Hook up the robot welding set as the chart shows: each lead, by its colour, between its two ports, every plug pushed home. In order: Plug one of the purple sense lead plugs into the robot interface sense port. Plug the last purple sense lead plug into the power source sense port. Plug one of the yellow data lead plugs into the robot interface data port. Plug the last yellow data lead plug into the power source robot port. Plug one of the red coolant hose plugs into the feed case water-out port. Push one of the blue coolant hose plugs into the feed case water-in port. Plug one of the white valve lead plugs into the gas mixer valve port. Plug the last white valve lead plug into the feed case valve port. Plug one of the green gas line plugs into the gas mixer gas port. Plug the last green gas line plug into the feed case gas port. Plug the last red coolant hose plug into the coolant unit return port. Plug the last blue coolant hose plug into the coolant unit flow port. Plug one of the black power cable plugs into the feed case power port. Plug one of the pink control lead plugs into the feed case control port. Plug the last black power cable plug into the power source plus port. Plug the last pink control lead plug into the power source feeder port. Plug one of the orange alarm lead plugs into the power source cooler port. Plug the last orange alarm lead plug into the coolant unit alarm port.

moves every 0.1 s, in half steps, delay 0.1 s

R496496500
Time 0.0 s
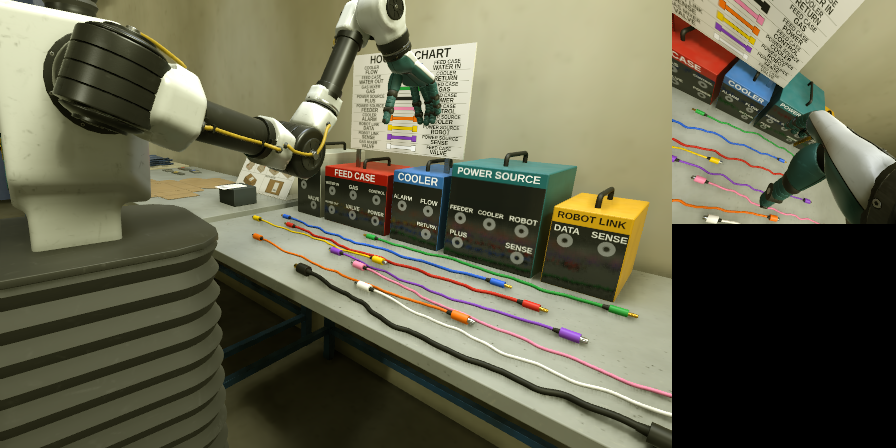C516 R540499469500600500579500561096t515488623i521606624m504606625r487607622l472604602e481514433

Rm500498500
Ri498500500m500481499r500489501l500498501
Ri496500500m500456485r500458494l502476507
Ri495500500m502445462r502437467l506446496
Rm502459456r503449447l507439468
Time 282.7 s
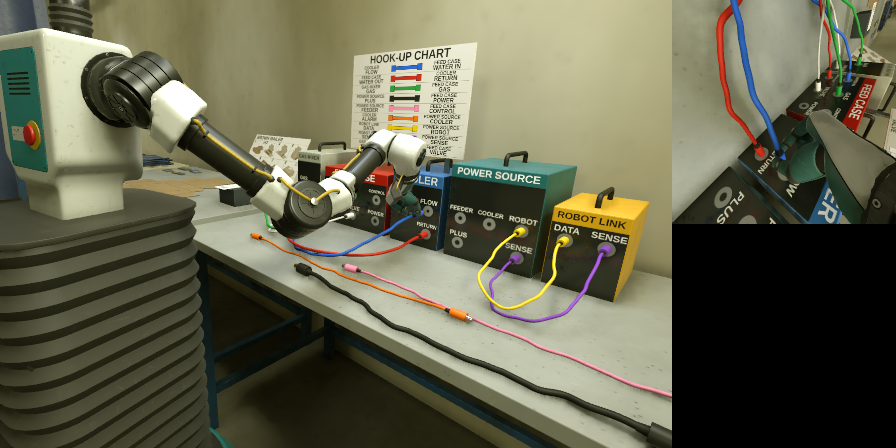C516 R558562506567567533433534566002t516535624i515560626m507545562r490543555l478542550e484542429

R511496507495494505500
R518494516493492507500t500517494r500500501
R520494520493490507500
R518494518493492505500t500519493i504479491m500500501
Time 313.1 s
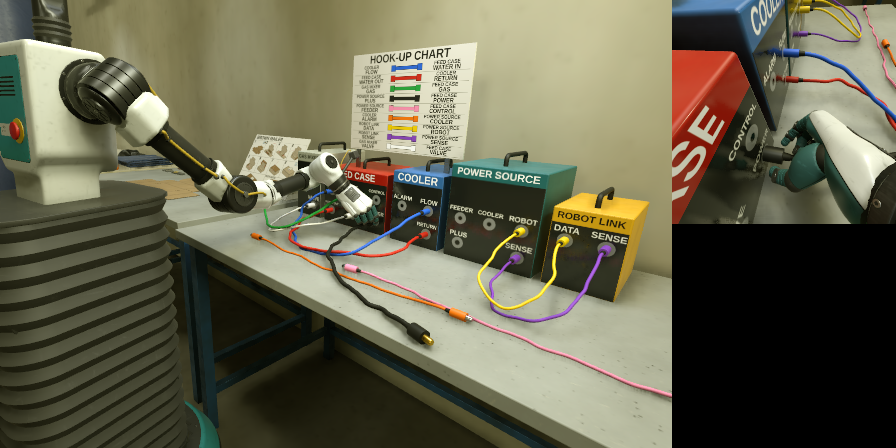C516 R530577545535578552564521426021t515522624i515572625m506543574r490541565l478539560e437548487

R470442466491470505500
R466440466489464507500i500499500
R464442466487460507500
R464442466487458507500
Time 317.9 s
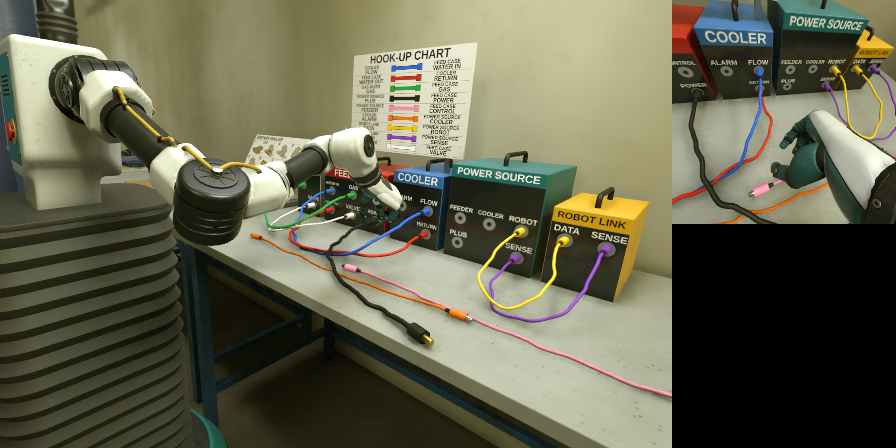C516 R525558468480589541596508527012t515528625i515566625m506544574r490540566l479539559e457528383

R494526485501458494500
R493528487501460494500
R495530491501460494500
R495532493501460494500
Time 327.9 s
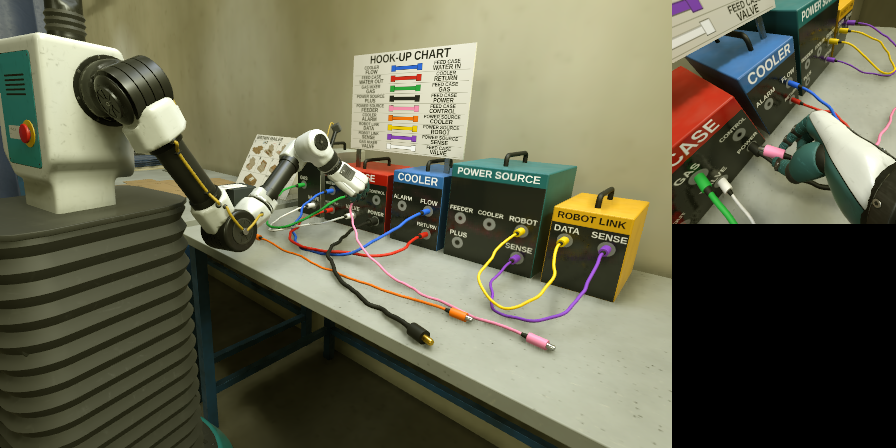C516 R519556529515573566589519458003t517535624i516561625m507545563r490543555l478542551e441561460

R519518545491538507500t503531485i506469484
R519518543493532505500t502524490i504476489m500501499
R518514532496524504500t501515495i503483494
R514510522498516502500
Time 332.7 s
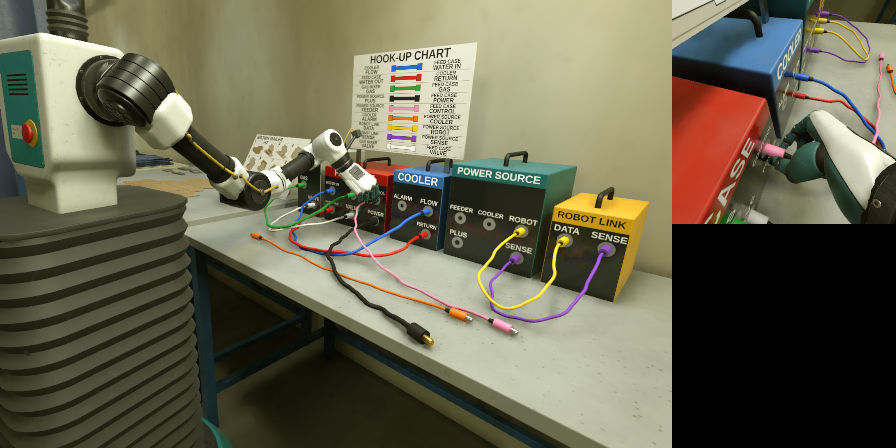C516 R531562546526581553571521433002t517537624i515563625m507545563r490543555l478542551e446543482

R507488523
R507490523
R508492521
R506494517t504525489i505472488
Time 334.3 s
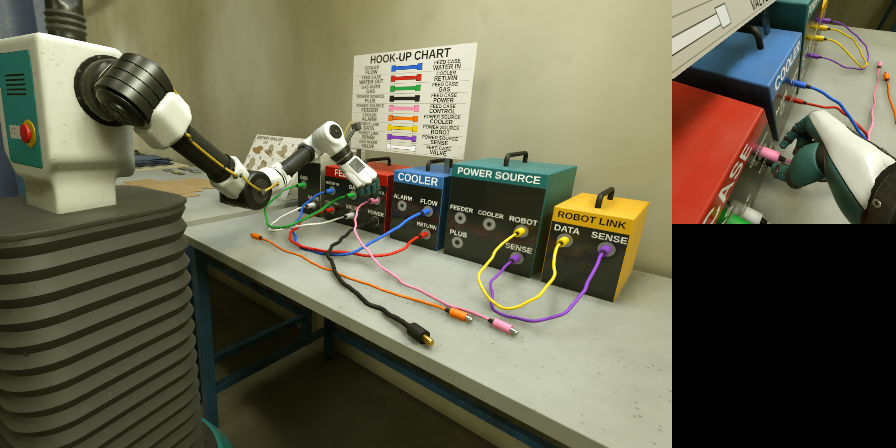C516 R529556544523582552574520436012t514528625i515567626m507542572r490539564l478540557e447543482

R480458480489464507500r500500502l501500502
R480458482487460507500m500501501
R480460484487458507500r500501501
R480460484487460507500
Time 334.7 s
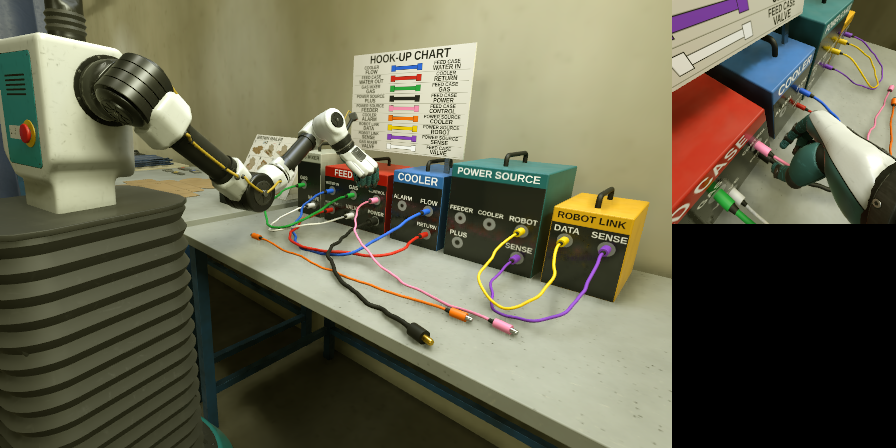C516 R525549540507587550587520454012t514528625i515567626m506543574r490540566l479539559e449544480

R480462484487462507500
R480464485489464505500
R483472488492470503500
R489480493494480503500
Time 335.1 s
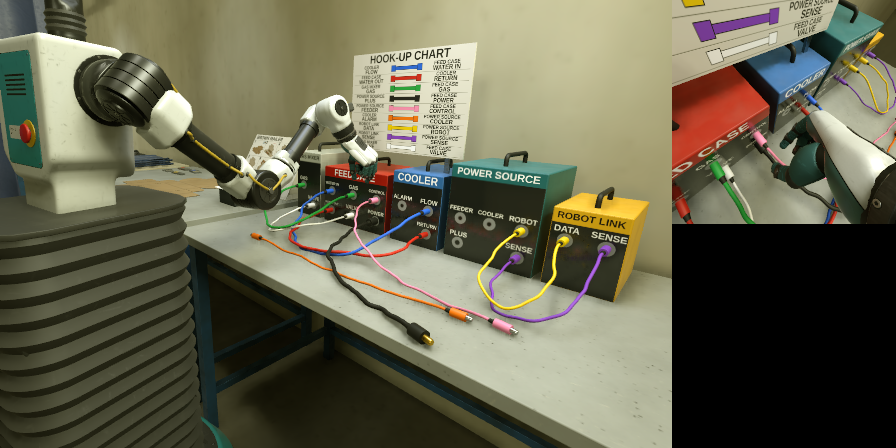C516 R521543537492590543595520476013t514528625i515567626m506543574r490540566l479540560e453542478

R495486495
R496492498
hold
hold
hold
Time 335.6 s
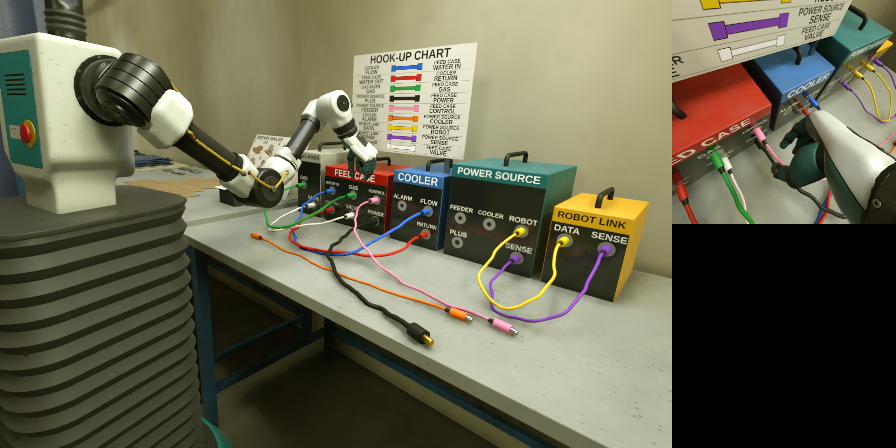C516 R521541536488591540596521481013t514528625i515567626m506543574r490540566l479540560e455541478

R496498496500498500500t501496500i500503500
R497498490498496498500
R500498482496494498500
R499498478495492495500
R499498478495492495500t500499500
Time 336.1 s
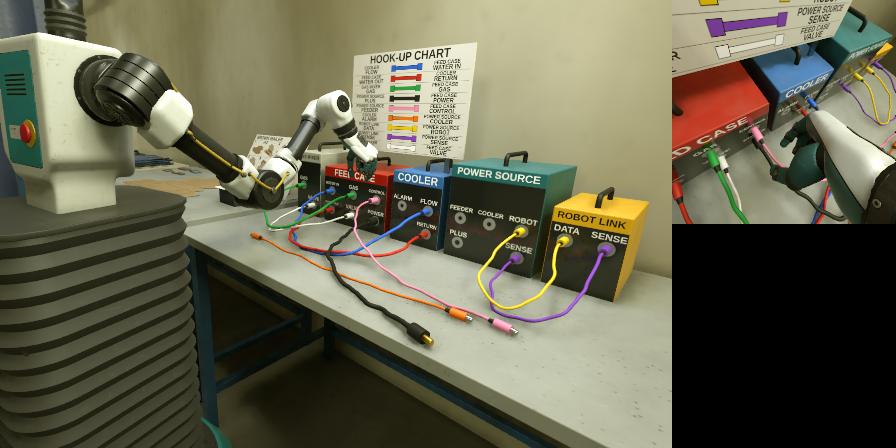C516 R521541534488592538597520484018t515524625i515570626m506544574r490540566l479540560e455542477

R498498484496494498500
R499496490
hold
hold
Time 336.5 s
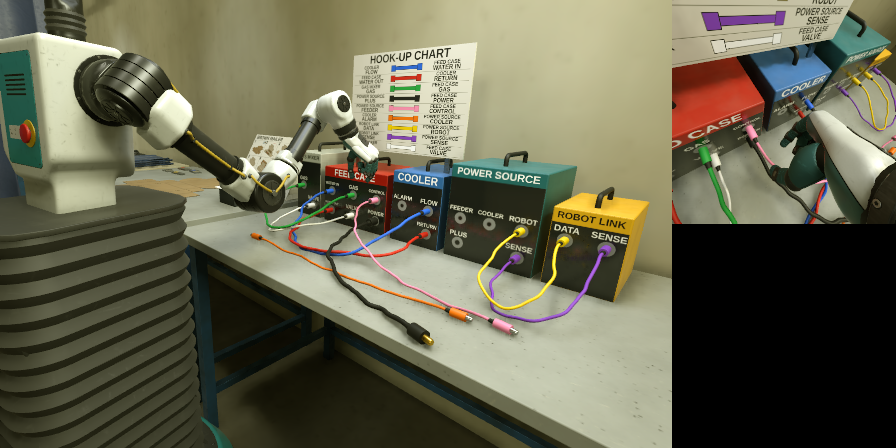C516 R521542531488593536597518487018t515523625i515570626m506544574r490540566l479540560e456543475

hold
B499498498
B496492494
B491484487
B486476480
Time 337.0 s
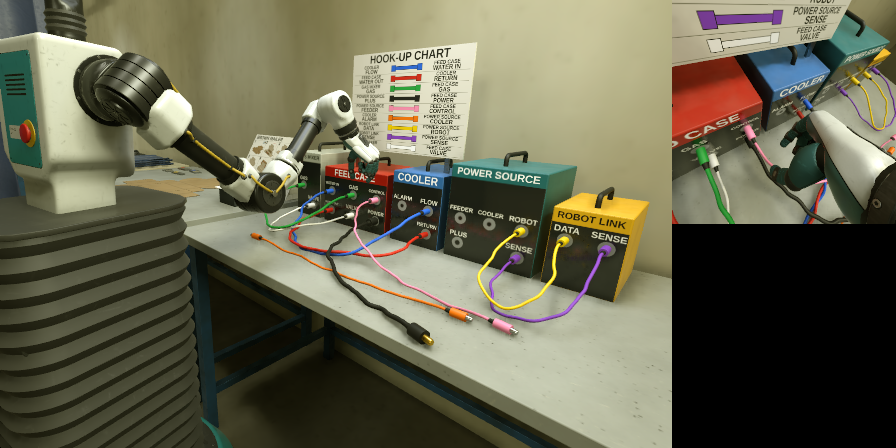C516 R522542529488593536597518486018t515523625i515570626m506544574r490540566l479540560e457543473

B482469474
B479464471
B477461468
B477460467
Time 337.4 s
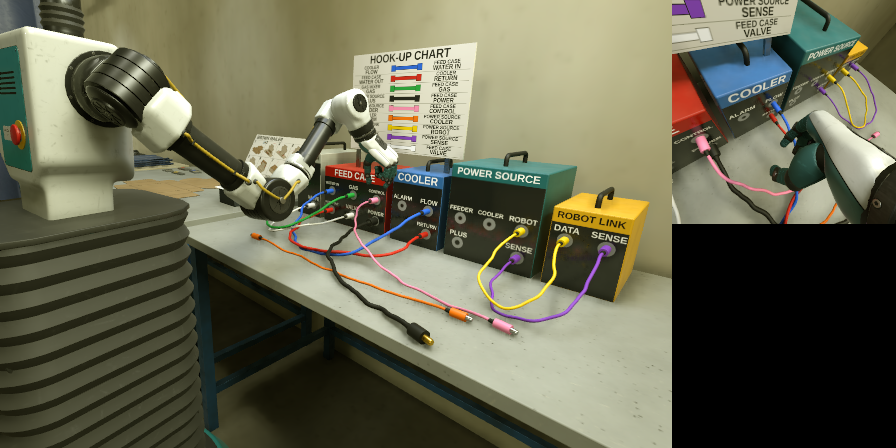C516 R533542505491593537596518479018t515523625i515570626m506544574r490540566l479540560e465544454

B478461468
B479464470
R496496504 B482469474
B486476480
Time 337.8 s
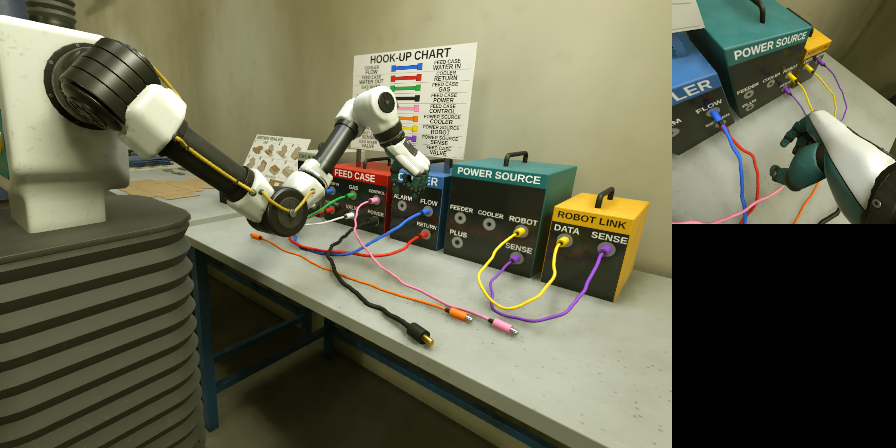C516 R546542474494593537594518471018t515523625i515570626m506544574r490540566l479540560e473543430

B491484487
B496493494
hold
hold
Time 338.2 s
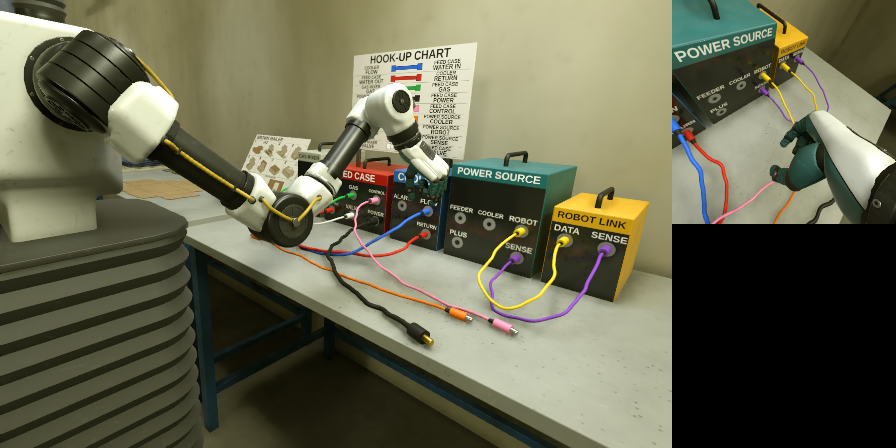C516 R551541459496592538593518467018t515523625i515570626m506544574r490540566l479540560e475543419

R497498488496496498500
R496500467494492497500
R490504444489484495500
R488506432483476492500
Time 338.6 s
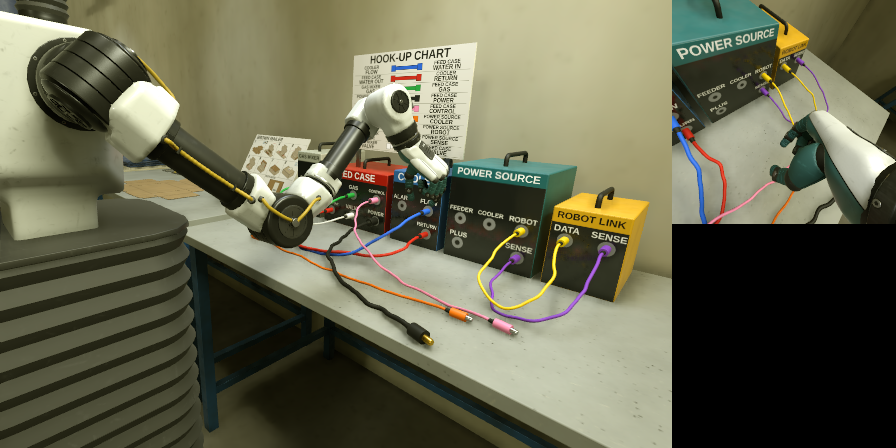C516 R550542458496593536594516469018t515523625i515570626m506544574r490540566l479540560e476544416

R485510424477470489500
R483512419477470489500
R484514417475470487500
R484514417475470487500
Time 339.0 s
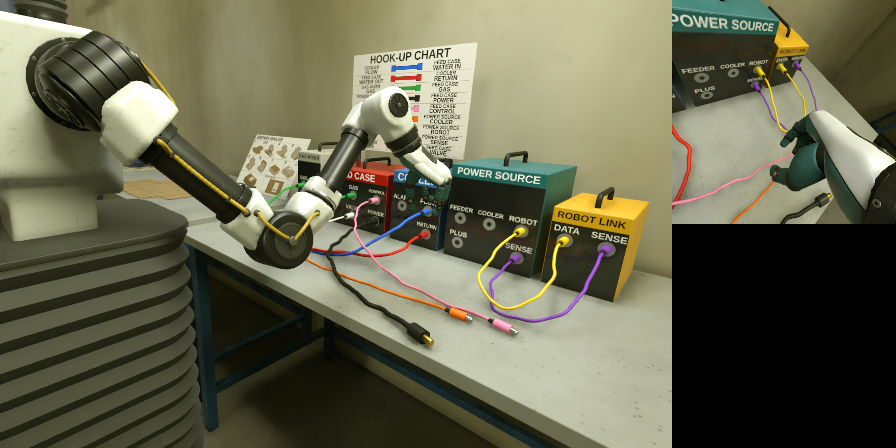C516 R548544443496597523598507484018t515523625i515570626m506544574r490540566l479540560e476550404

R485516422475470487500
R483518421475470489500
R485520426473472489500
R484522428473474489500
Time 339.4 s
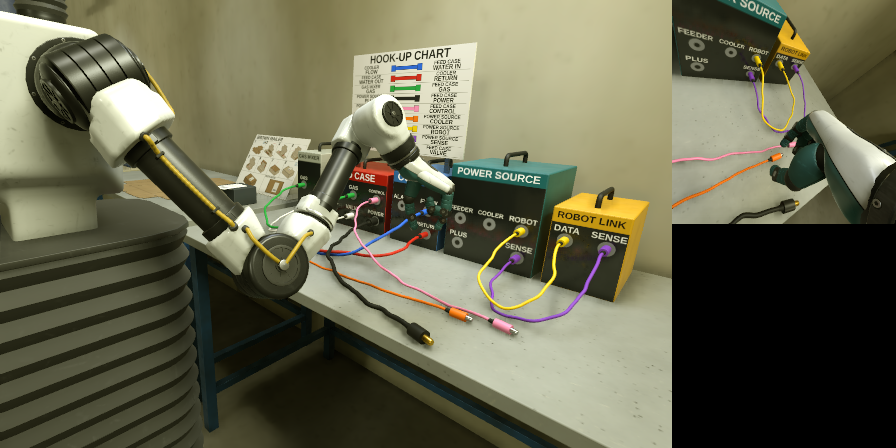C516 R546548427502600506600497504018t515523625i515570626m506544574r490540566l479540560e476554383

R484526432473474489500
R484528434471474491500
R485532438471474493500
R487534442468476494500
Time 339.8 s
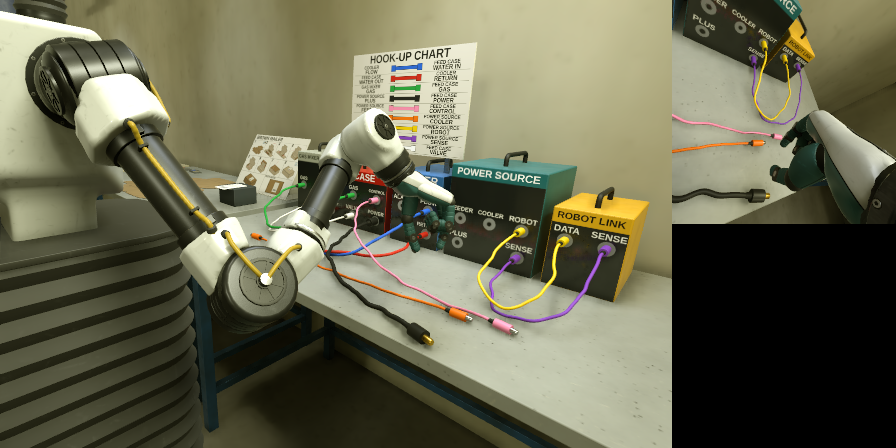C516 R544554412510599488597493522018t515523625i515570626m506544574r490540566l479540560e474551359

R486542446468476494500
R488550450470476496500
R489556458474476499500
R492556467480478500500
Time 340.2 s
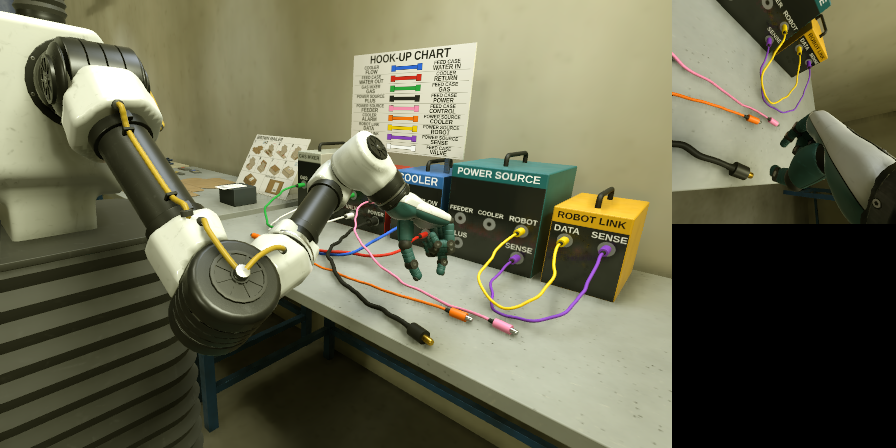C516 R542562401517594470592495539018t515523625i515570626m506544574r490540566l479540560e471543341

R494546481488484501500
R495532491494490499500
R496516498
R498506500
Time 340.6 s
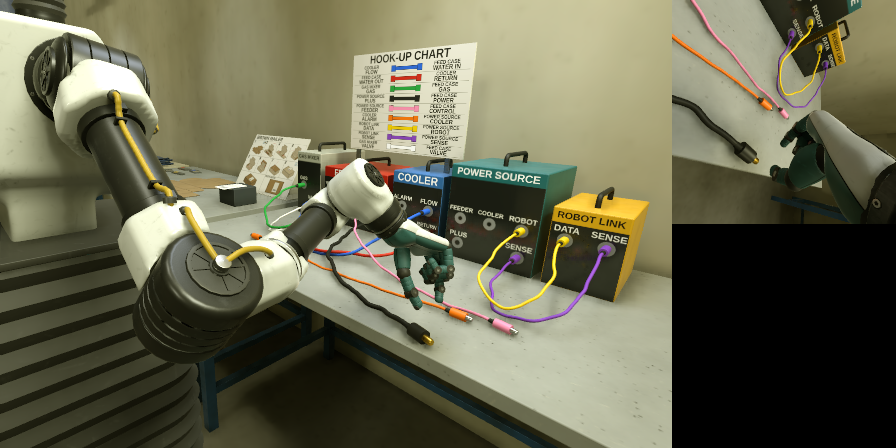C516 R541571395521591463587500550018t515523625i515570626m506544574r490540566l479540560e468540333

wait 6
R500498502
hold
hold
hold
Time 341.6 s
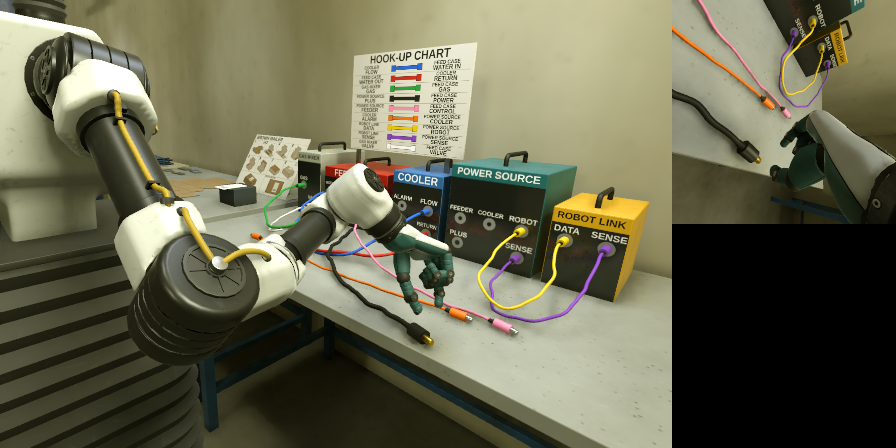C516 R541573395522591463586500550018t515523625i515570626m506544574r490540566l479540560e467540333

R497502506494500497500
R493508509489500493500
R488518517479500487500
R485524520472498483500
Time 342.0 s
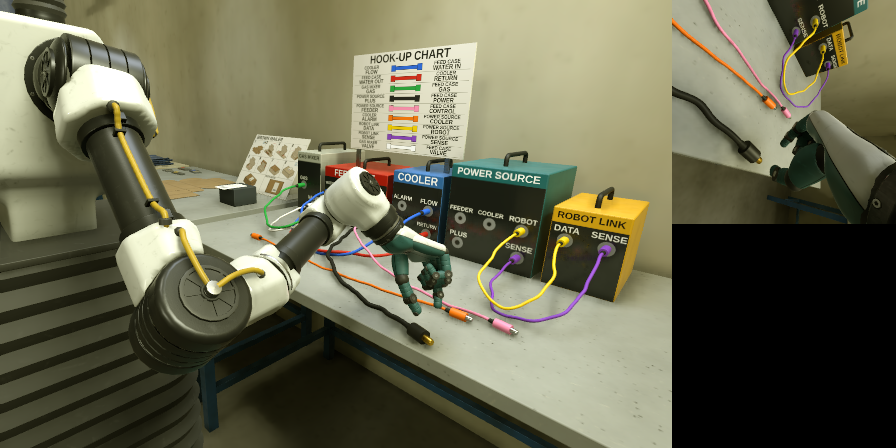C516 R541574396524588460586500550018t515523625i515570626m506544574r490540566l479540560e464547338

R481530526466498482500
R481532526464498480500
R483534522468498482500
R488534517476498485500
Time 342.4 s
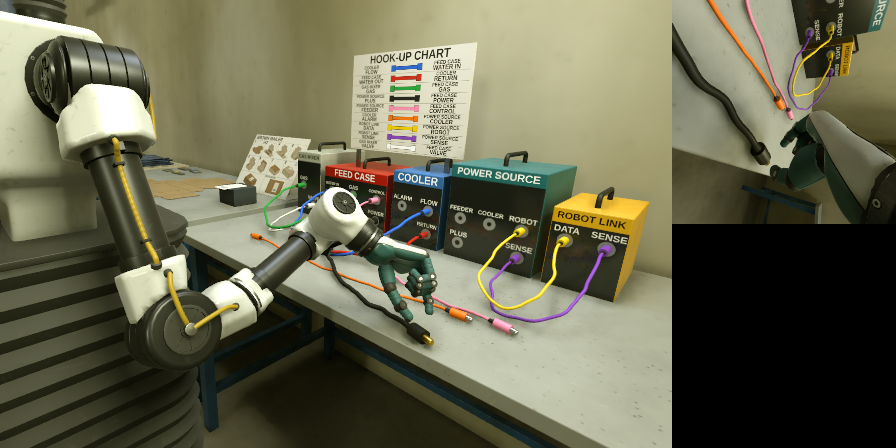C516 R538579400534574442586500551018t515523625i515570626m506544574r490540566l479540560e449566360

R493534509485500492500
R496532504
R498524500498500498500
R498518500
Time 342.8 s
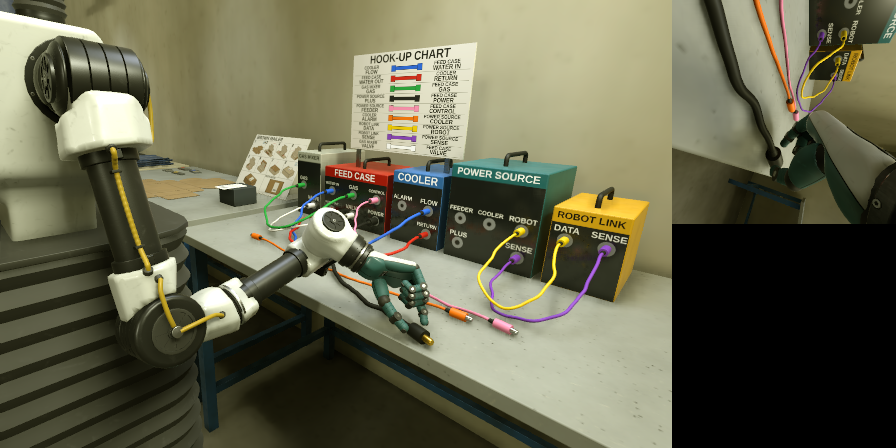C516 R537586401538567436586501552018t515523625i515570626m506544574r490540566l479540560e441570369

R498508500
hold
hold
Rt500506500i500494500
hold
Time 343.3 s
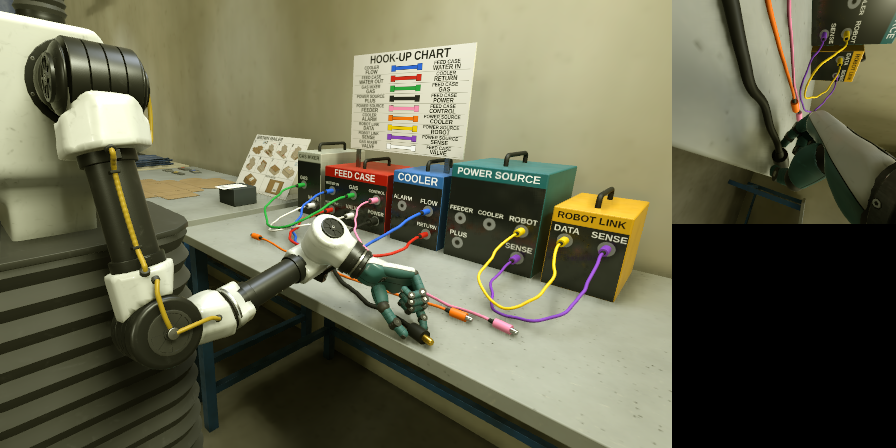C516 R537588401539567436586500552018t515523625i515570626m506544574r490540566l479540560e440570368

Ri500494500
Rt500501500
Rt501513497i502486496m500500499r500500499l500500499
Rt502526490i504474489m500500497r500500497l500500497
Rt504537483i507465482
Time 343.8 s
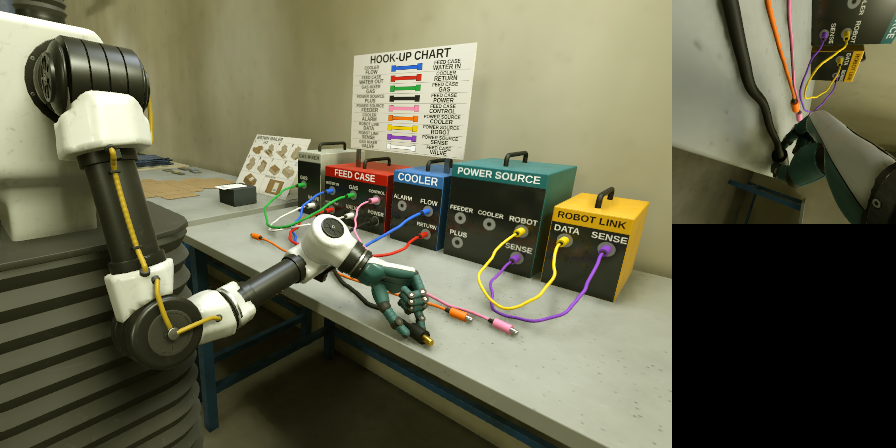C516 R537588401539567436586500552011t515528625i515564626m506544574r490540566l479540559e440570368

Rt504536484i507466483m500500497r500500497
Ri507466483m500500497r500500497l501501498
Rm500500497l501501498
Rm500500497r500500497l501501498
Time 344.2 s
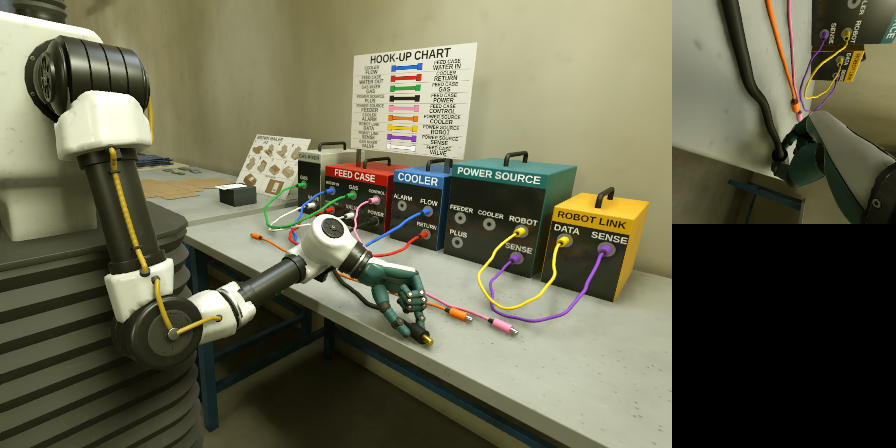C516 R537588401538567436586500552009t515529624i515563625m507544570r490540562l479540556e440570368

Rm500500497r500500497l500500498
R498494502498500500500
R498486502494498497500m500500497r500501497l500500498
R498472504489494495500
R496458504483490490500m500500497l500501498
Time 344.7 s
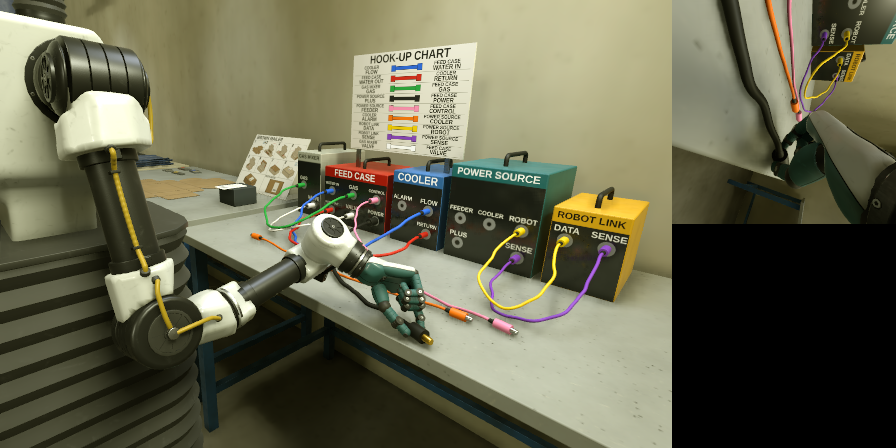C516 R537587401539566435585501552009t515529624i515563625m507544566r490540558l479541553e440570369

R495446505479484487500
R495442505477478489500m500501498r499501499
R497438508479472491500
R497440508481468494500
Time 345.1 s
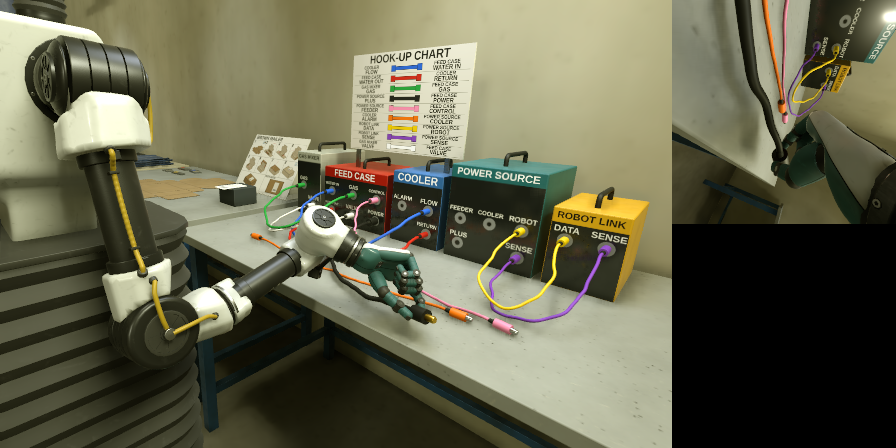C516 R537578402550554432580502560009t516529624i515563625m507544563r490541557l478541551e438571369

R499438510483468494500r500502499
R500436514485466494500
R504436519486466496500
R505440525488464499500
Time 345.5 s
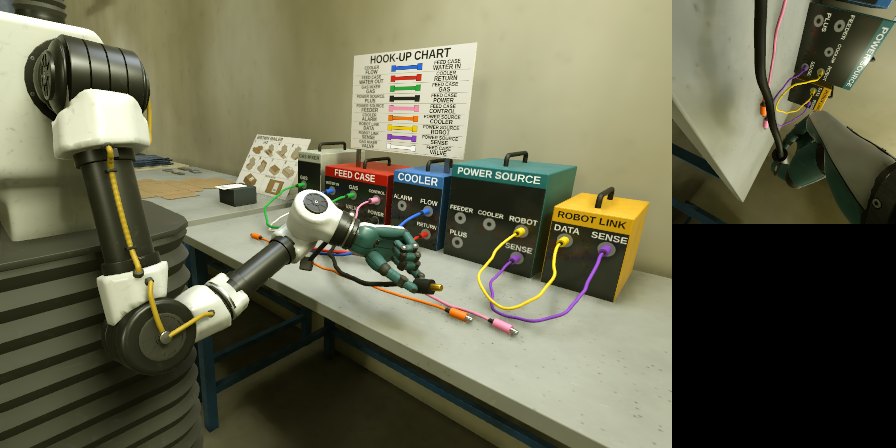C516 R538566404565544439566507575010t516529624i515563625m507545562r490543556l478542551e439569364

R508444533490464501500
R513450542490464501500
R517458546492464503500
R520470551494466503500
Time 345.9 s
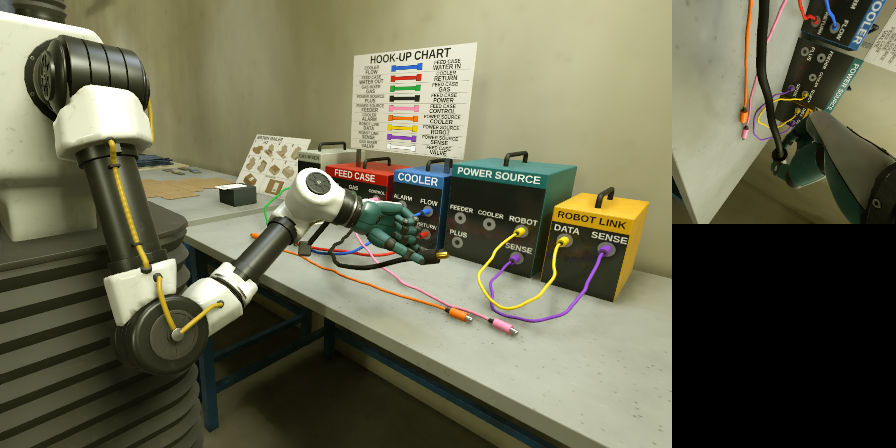C516 R540556410579540453546513588010t516529624i515563625m507545562r490543556l478542551e446567360

R519480547495470505500
R514490536496478504500
R507494523498484504500
hold
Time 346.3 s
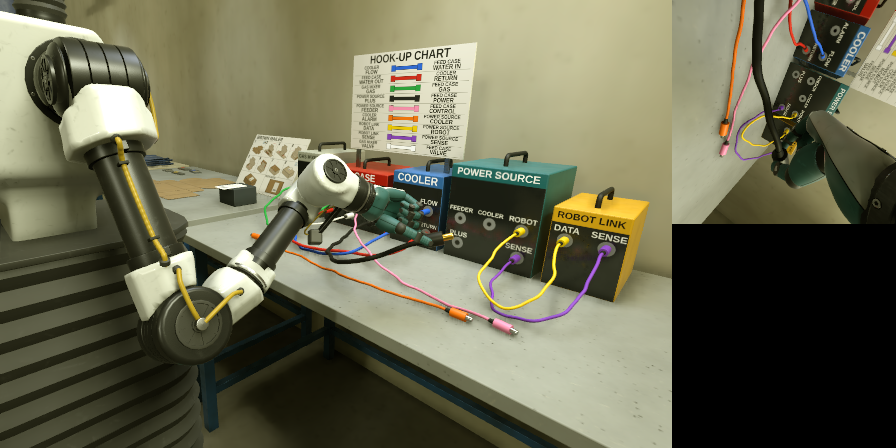C516 R544552419585540467528518594010t516529624i515563625m507545562r490543556l478542551e453565362

Rt502535484i507465483
hold
R498496502
B500499500
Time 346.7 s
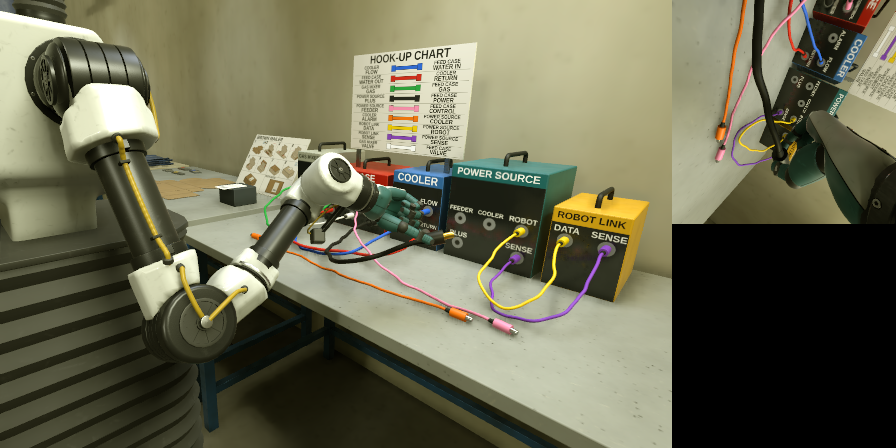C516 R545552420586541470525518595009t516530624i515564626m507545562r490543556l478542551e454564361

B504495509
B512487526
B521480544
B527475555
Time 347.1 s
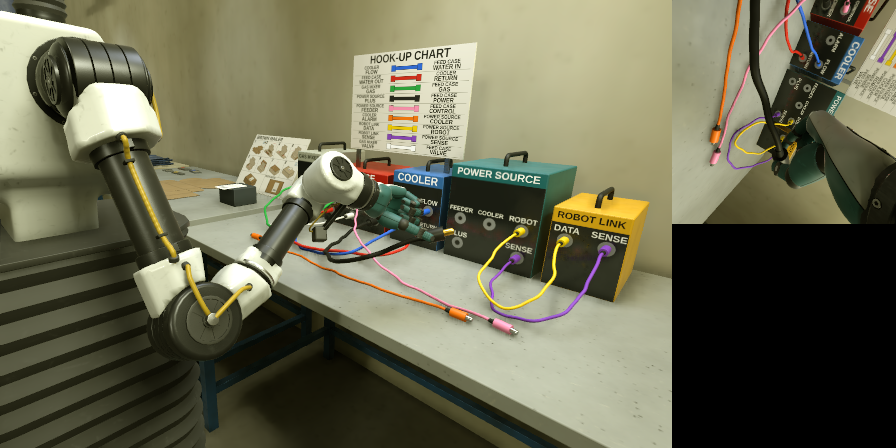C516 R546551425587541473522518596009t515530624i515564626m507545562r490543556l478542551e458564363

B528474557
B524477549
B516485533
hold
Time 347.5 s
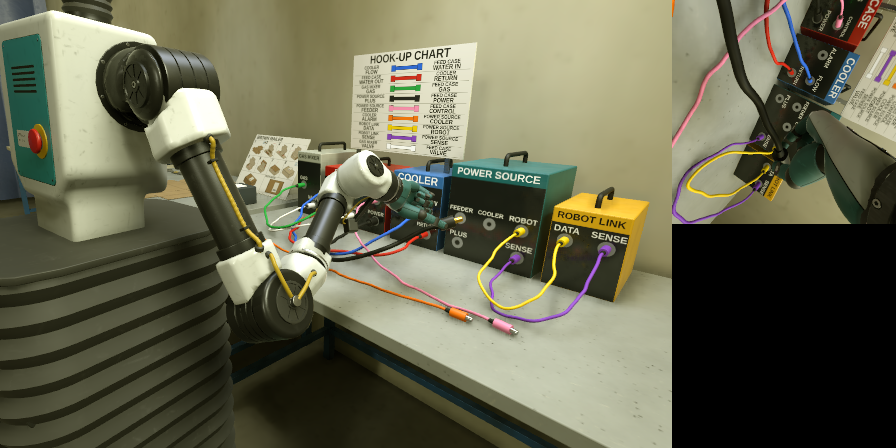C516 R559553450590542486507518598009t514530624i515564626m507545562r490543556l478542551e479564376

hold
hold
hold
hold
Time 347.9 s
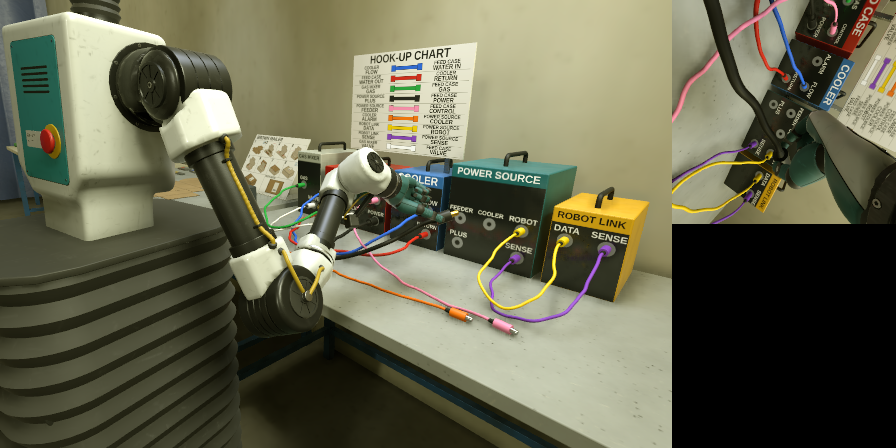C516 R558551454591541488504518598009t514530624i515564626m507545562r490543556l478542551e481564378

hold
hold
hold
hold
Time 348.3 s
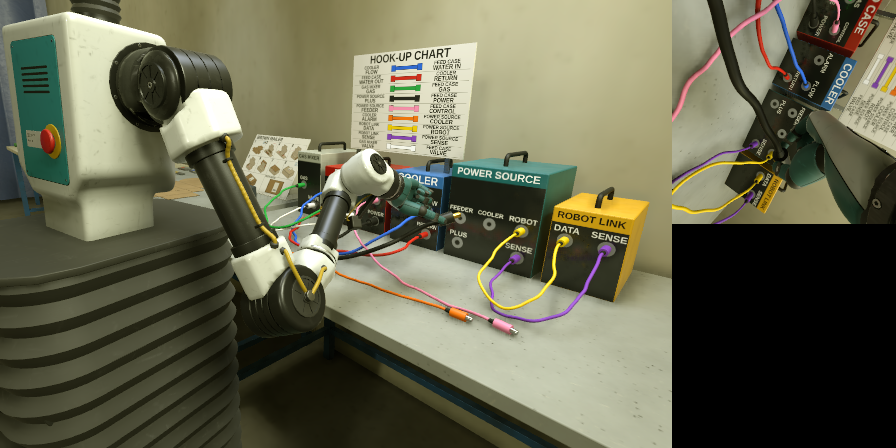C516 R559553454590541488504518598009t514530624i515564626m507545562r490543556l478542551e482564378

hold
hold
R501500510498496502500
R504504521498488504500
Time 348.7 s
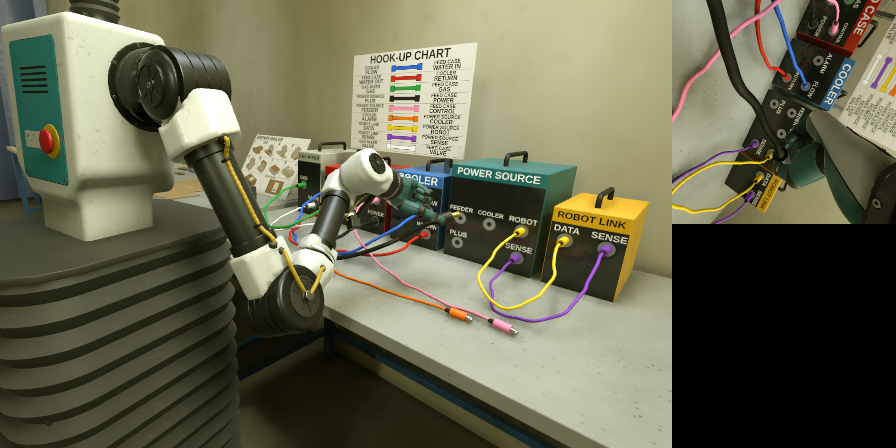C516 R559552454590541488504518598009t514530624i515564626m507545562r490543556l478542551e482564378

R510510537495478505500t506534485i507464482
R514516548493472507500
R517524558491466511500
R521528561488464513500
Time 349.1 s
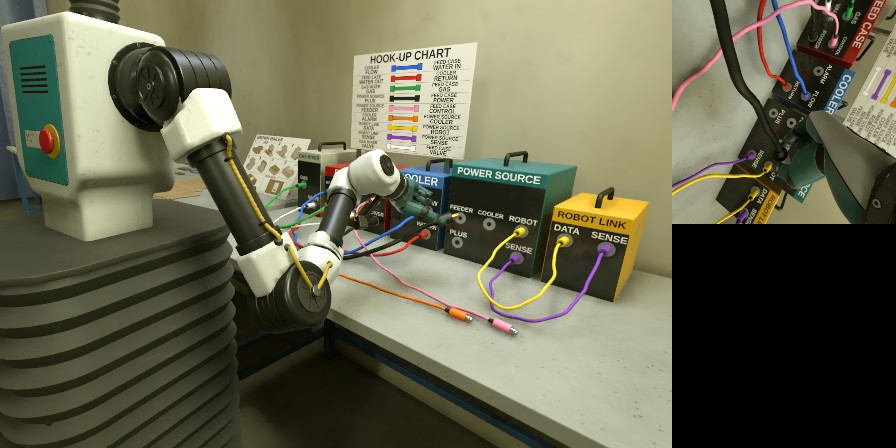C516 R561555461590544498492521597009t514530624i515564626m507545562r490543556l478542551e485563380

R523534557488462513500
R524536555488462513500
R524540551486464514500
R526540549484466514500
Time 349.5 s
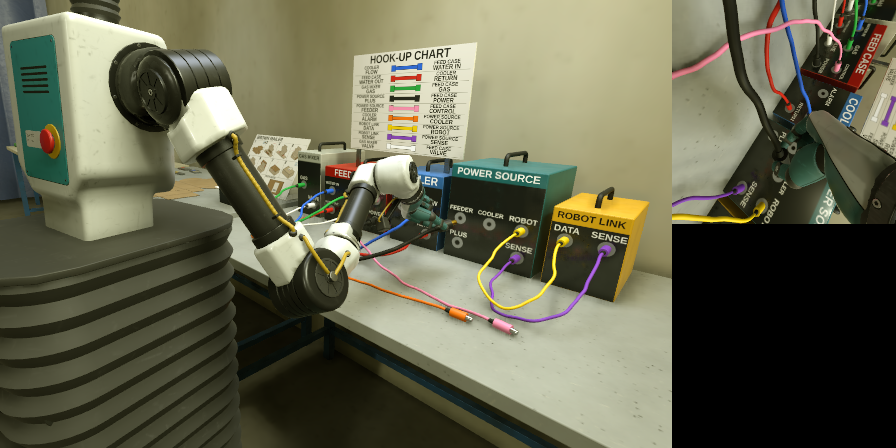C516 R566562473584552515467527590009t515530624i515564626m507545562r490543556l478542551e492560387

R527544545484466514500
R529544544484466514500
R530544540484468512500
R528540538487474511500
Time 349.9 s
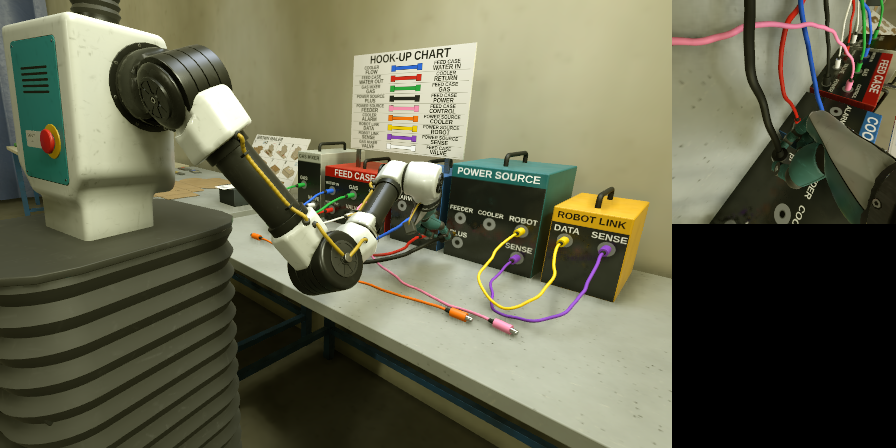C516 R571572482574561527445532577009t515530624i515564626m507545562r490543556l478542551e498556398

R519532528491482507500
R512520520494488503500
R505508507498494502500
hold
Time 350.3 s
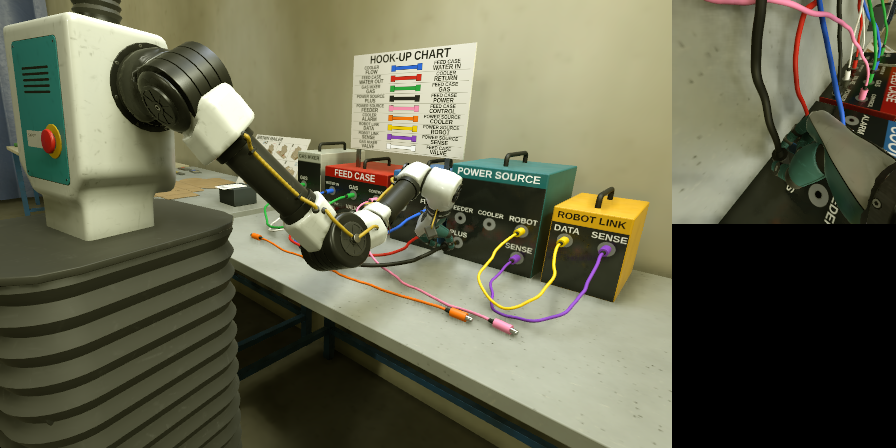C516 R576579489567567532434534567009t515530624i515564626m507545562r490543556l478542551e501551409

hold
R496496500
hold
R500496502
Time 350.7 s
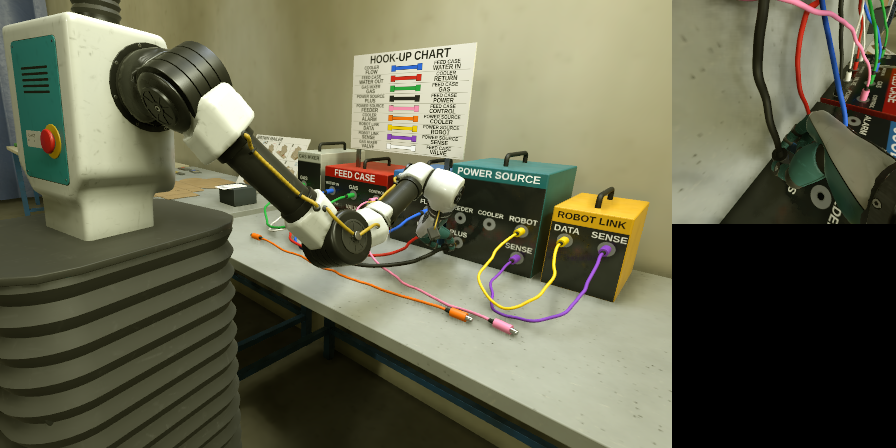C516 R576580489566568533433534566009t515530624i515564626m507545562r490543556l478542551e502550410

R503496506
R511494511
R514496518
R516494520
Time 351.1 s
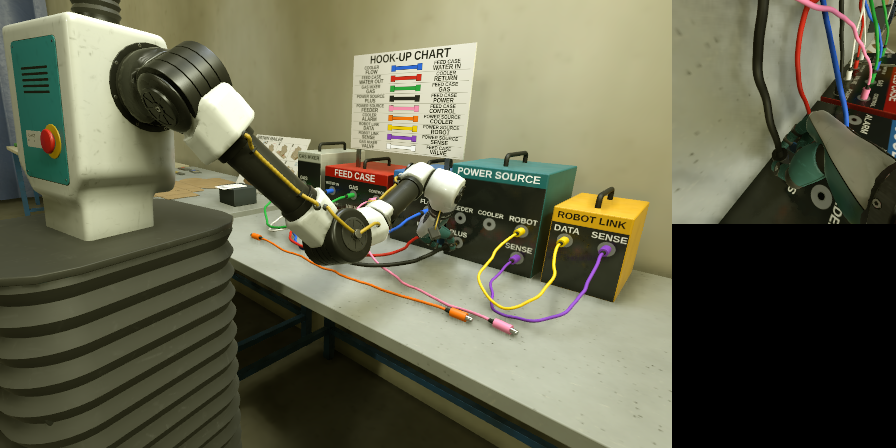C516 R577580490566568532433534566009t515530624i515564626m507545562r490543556l478542551e502550412

R512496518498500500500
R509494513
R507496507
R505496505
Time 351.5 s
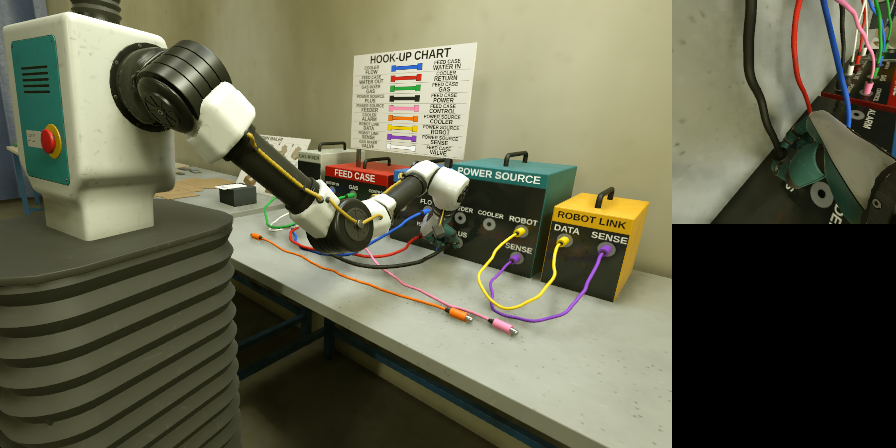C516 R580580493566568532433534566009t516530624i515564626m507545562r490543556l478542551e503546417

hold
hold
hold
R500494500
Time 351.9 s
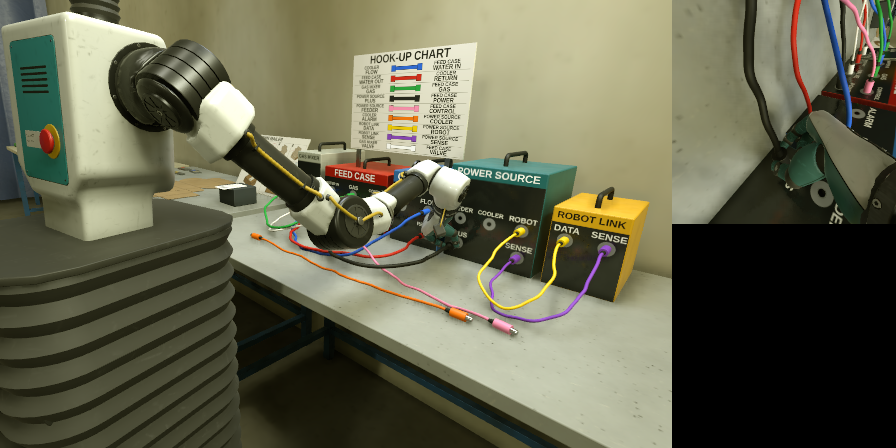C516 R581580494566568532433534566009t516530624i515564626m507545562r490543556l478542551e503545419

R502494500
R507492505
R515490510
R519490512
